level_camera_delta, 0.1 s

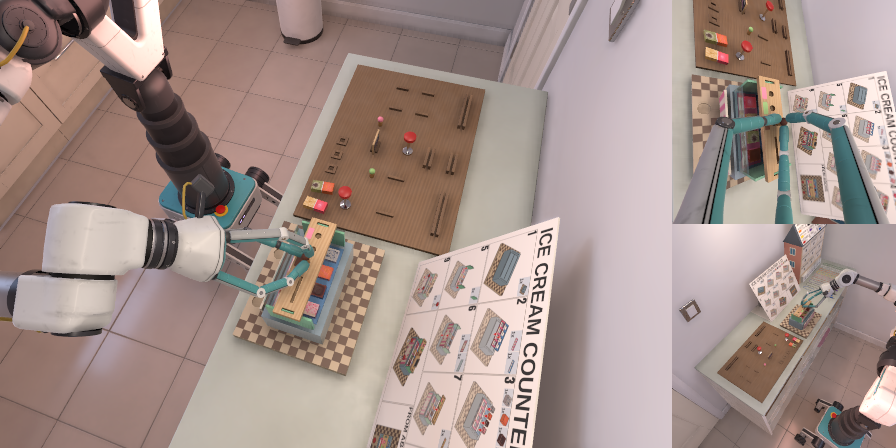R -72 590 265, 73 65 20, 54 -37 -76, 9, tips 0 -11 199, 9 4 199, -9 5 199. Base. Camera 1615, -3 88 48, 100 4 0

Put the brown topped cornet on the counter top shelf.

R500501500500500500491t500505498i493496497m507495497
